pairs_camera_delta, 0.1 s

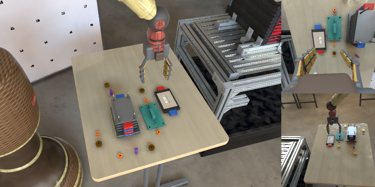R 60 -71 995, 1 67 75, -96 23 -19, 92. Camera 1538, 1 -67 -74

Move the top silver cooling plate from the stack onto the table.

position x=-39 y=+9 z=-36 rotation rx=-0.5 ry=-0.6 rz=+1.2
